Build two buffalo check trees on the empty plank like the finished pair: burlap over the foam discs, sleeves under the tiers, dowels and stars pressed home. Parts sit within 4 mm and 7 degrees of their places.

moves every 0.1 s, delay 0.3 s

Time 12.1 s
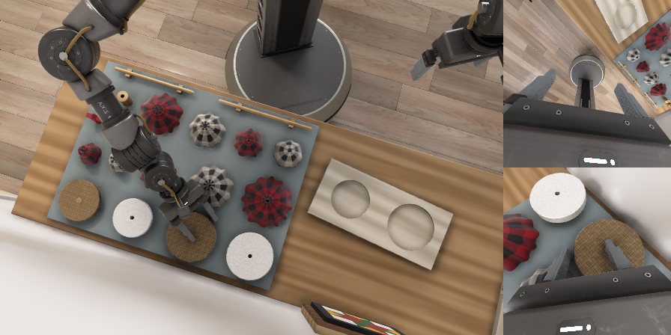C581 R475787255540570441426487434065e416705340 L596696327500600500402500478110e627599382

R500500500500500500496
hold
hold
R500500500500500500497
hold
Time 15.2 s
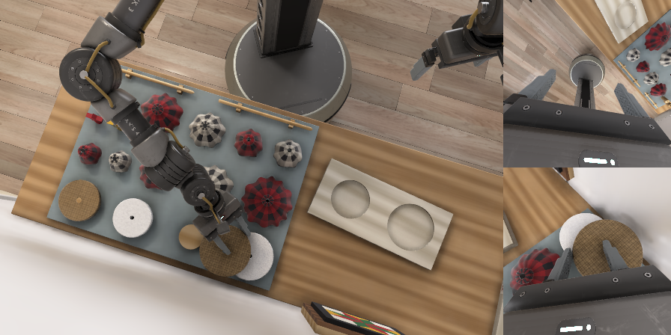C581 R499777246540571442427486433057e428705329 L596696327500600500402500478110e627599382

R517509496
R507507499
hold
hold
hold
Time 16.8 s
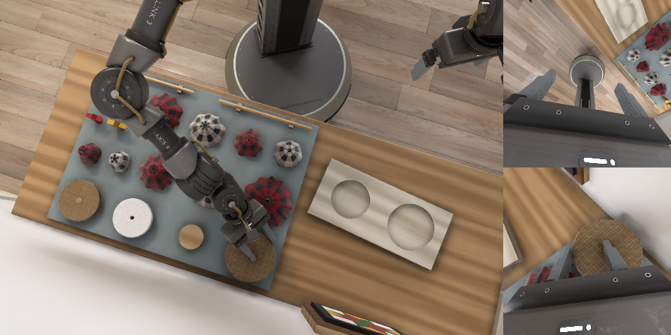C581 R513783242540571442427486433057e440711322 L596696327500600500402500478110e627599382

R500500500
hold
hold
hold
hold
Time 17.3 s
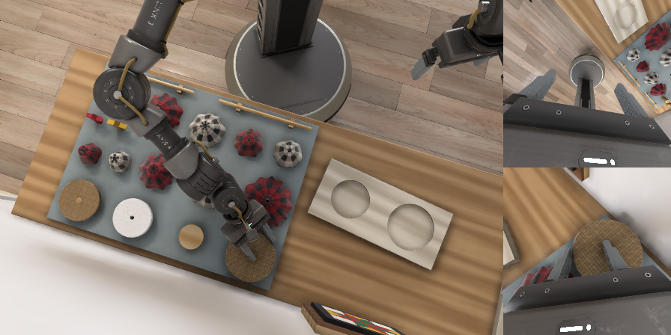C581 R513785242540571442427486433057e441712322 L596696327500600500402500478110e627599382

hold
R500499501500500500508
hold
R500500500
hold
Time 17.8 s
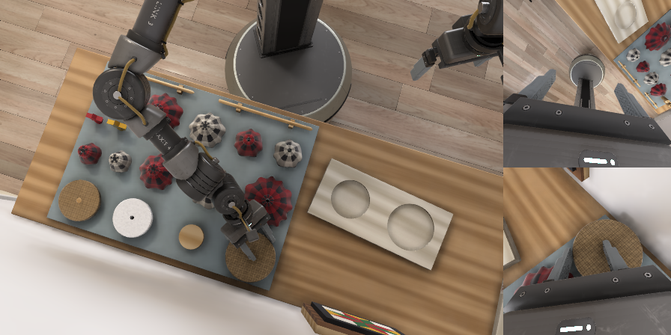C581 R513785242540571442427486433057e441712322 L596696327500600500402500478110e627599382

hold
hold
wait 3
R499487503501500499500
R498474507501501498500
R500466519503505495500
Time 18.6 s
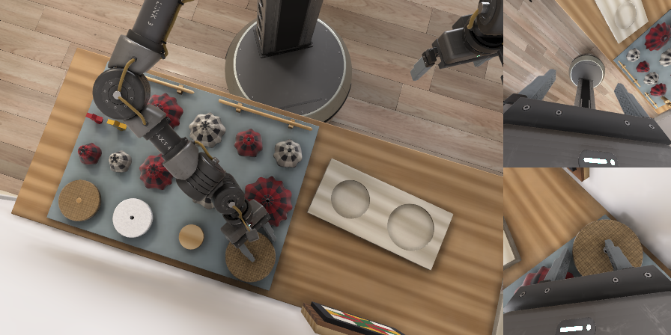C581 R513785242540571442427486433065e441712322 L596696327500600500402500478110e627599382

R503471533506508491500
R505474541509510488500
R505479543510511487500
R505481542510512486500
R505484540510512486500
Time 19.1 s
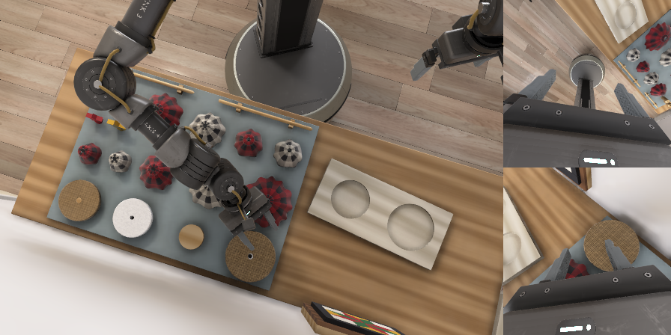C581 R513773251542570443421497438065e434707325 L596696327500600500402500478110e627599382

R505486537510512486500
R505488534510511486500
R504489532510511485500
R503491529510511485500
R503492528510511485500e488495511
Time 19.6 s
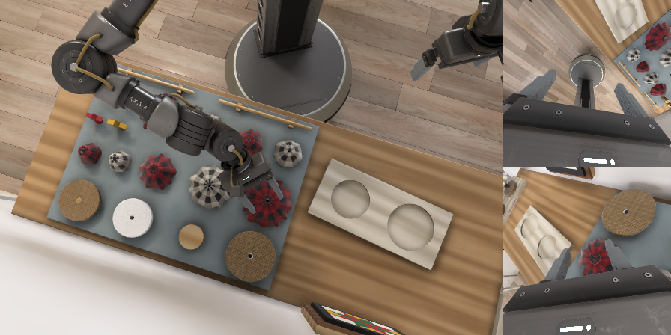C581 R515764271547569445413526458065e424705332 L596696327500600500402500478110e627599382

R503493527510511486500e488497511
R502493526510510486500e489500513
R503494525510510486500e489502513
R502494524511510485500e491498512
R503495524511510485500e490499512
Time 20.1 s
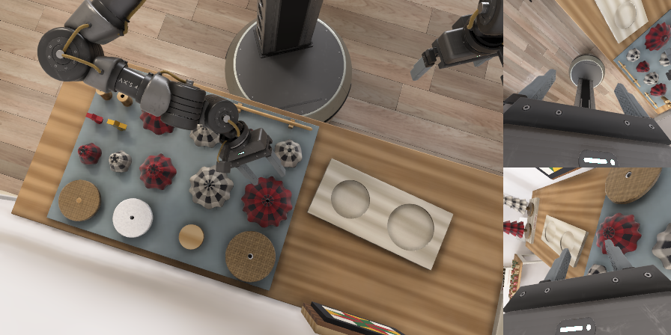C581 R517759286554566447417553482065e418704338 L596696327500600500402500478110e627599382

R502497522512510486500e492500511
R503498520512510487500
R503499519513509488500
R503501518514509489500
R503502518515509489500
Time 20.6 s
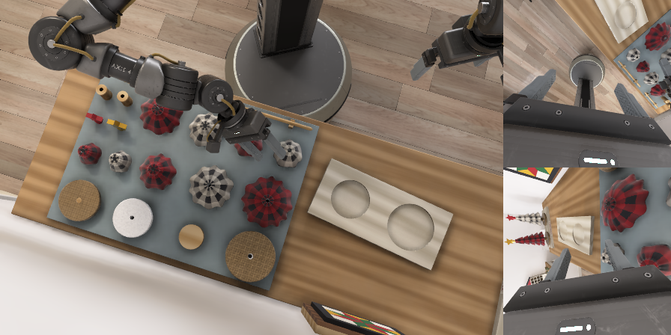C581 R518757298560561449432573508065e413704344 L596696327500600500402500478110e627599382

R503503516515510489500
R503505516515510490500
R503506515515510491500
R504506515516509491500
R504506514516509491500
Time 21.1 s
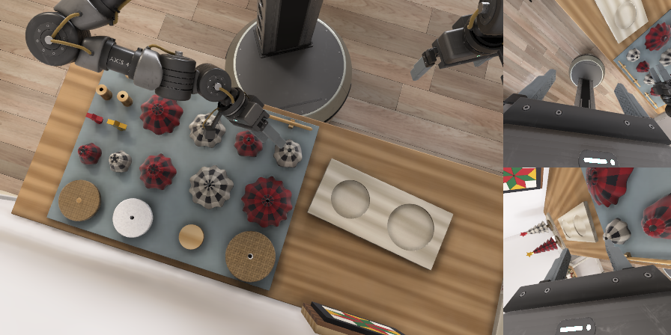C581 R519758306564561454452579537065e411704347 L596696327500600500402500478110e627599382

R504507514516510492500
R504507513516510493500
R504508513517510494500
R503508512517510494500
R504509512517511495500
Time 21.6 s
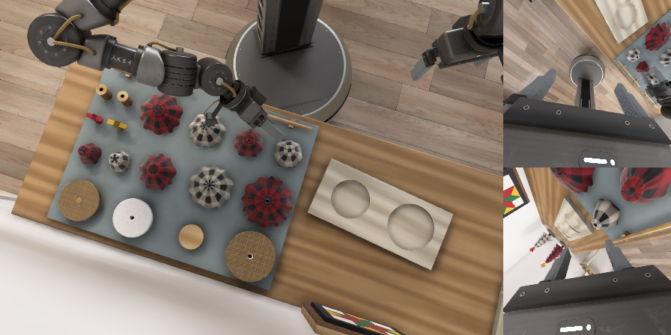C581 R521761314566563460472571565065e411706348 L596696327500600500402500478110e627599382

R504510512517511495500
R504510511517511496500
R503511511517511496500
R504510510516511496500
R504511510516512497500
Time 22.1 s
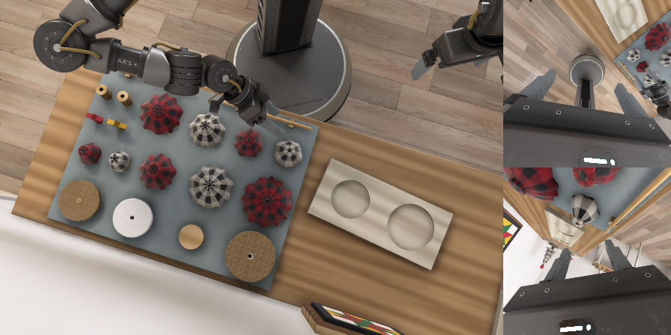C581 R523766320566567467492550586065e413707346 L596696327500600500402500478110e627599382

R504511510517512498500
R504511509517512498500
R503511509516512498500
R503511509515512499500e509501490
R503510508513511500500
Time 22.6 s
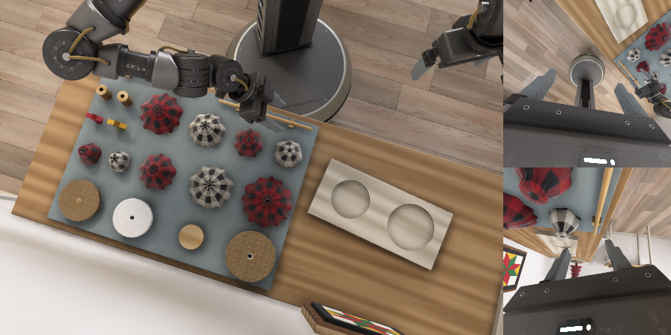C581 R525771325564572474513523596065e416710343 L596696327500600500402500478110e627599382

R503507506510508500500
R502504504506504500500
hold
hold
hold
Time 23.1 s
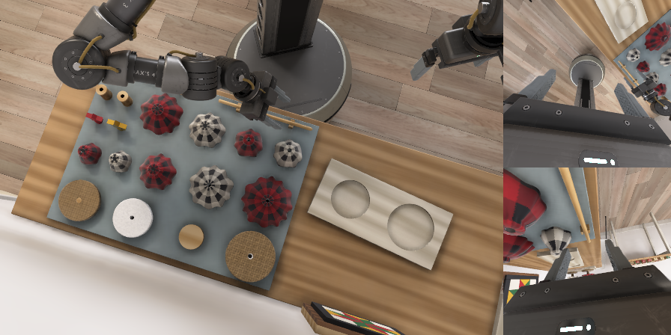C581 R527776328561577480531501595065e420711338 L596696327500600500402500478110e627599382

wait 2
R500510499500500500463
R500521498
R500529498
R500529498499499499500
R500525499
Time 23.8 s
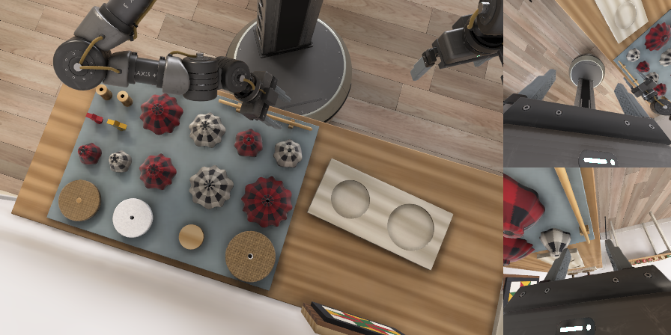C581 R527777328561577480531500595065e421712338 L596696327500600500402500478110e627599382

R500519500
R500510500
R500504501
hold
hold
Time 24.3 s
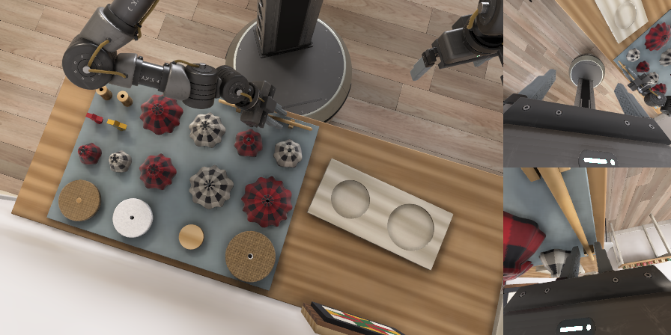C581 R527790328562576480530500595028e421720342 L596696327500600500402500478110e627599382

hold
R500499500500500500472
hold
R500500500
hold
hold
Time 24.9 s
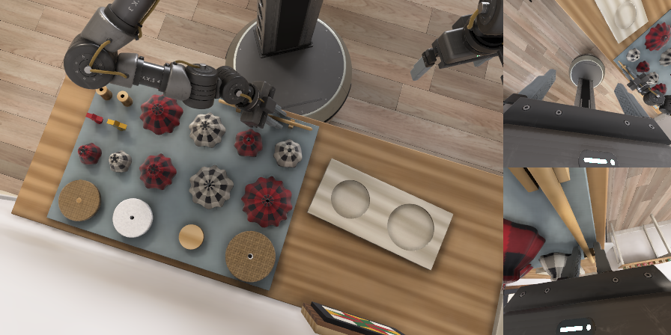C581 R527791328562576480530500595018e421720343 L596696327500600500402500478110e627599382

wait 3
R500486500
R500472499
R499463492496497502500
R498466486491494503500
R497474479487490504500
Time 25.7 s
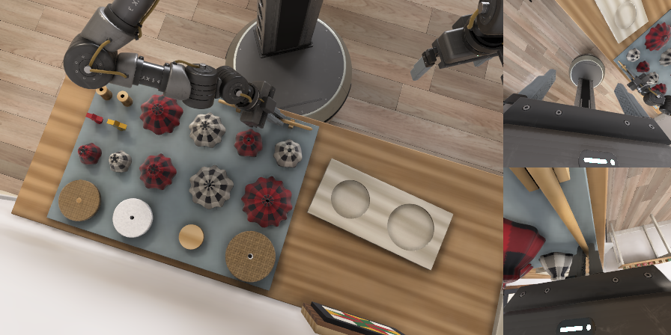C581 R526790328562576480530500595008e421719342 L596696327500600500402500478110e627599382

R496485476486489504500
R495491473485488505500e499489496
R494493473484488506500
R494492473484488507500
R495492474484489507500
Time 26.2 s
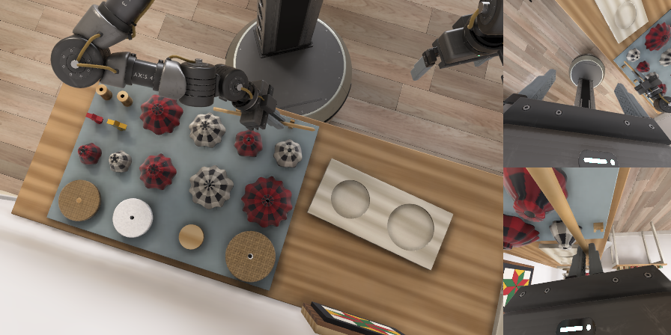C581 R525775320560576475519516597008e420711339 L596696327500600500402500478110e627599382

R495491473484489507500
R495491473484489507500
R494491472485488508500
R494490471485489509500
R495489471485489509500
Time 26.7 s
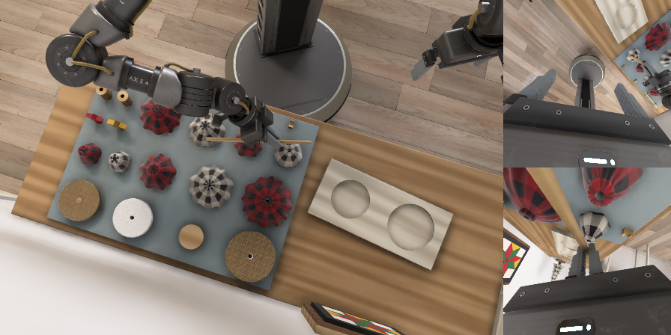C581 R522771307558575467496543590008e420707337 L596696327500600500402500478110e627599382

R496489471485489509500
R495488470485489509500
R495487470485489510500e504490493
R495487470486489510500
R496487469486490510500
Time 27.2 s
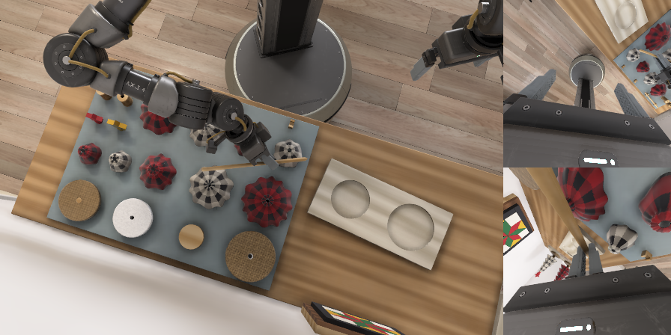C581 R519766292554573459471562573008e421704335 L596696327500600500402500478110e627599382

R495487469486490511500
R495487469486490512500
R495488470486490512500
R495489472487490512500
R494490473487490512500
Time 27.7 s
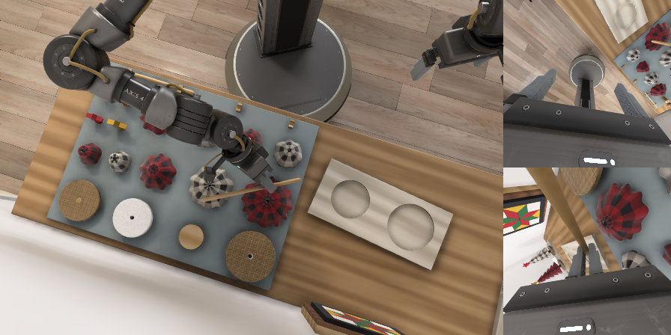C581 R517760277550571450448570548008e423700332 L596696327500600500402500478110e627599381

R494491473487490513500
R495493475488490513500
R495494475488490514500
R493495476488491514500
R493496478488491515500e507493493
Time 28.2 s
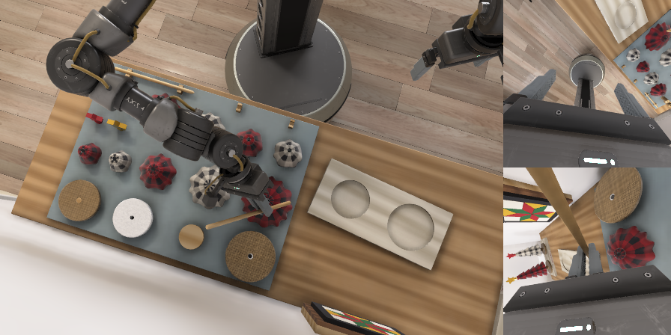C581 R514755262545569443426565520008e426697328 L596696327500600500402500478110e627599381

R493497479489491515500
R493498479490490515500
R493499481490491515500
R493500481490491516500
R493501481490491516500
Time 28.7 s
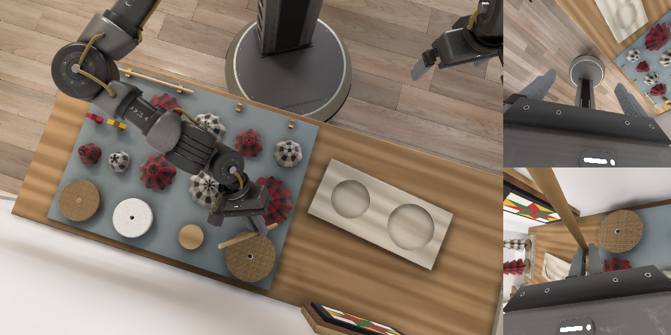C581 R511753250538567436411545495008e429694325 L596696327500600500402500478110e627599382

R493503481491491516500
R493508482492492516500
R494514484493493515500
R495520490495495510500
R498522495498497505500
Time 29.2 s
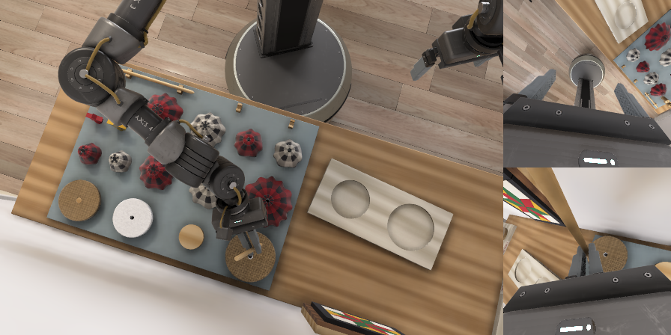C581 R507753240530565430405517475008e433694322 L596696327500600500402500478110e627599382

R499515499
hold
hold
hold
hold
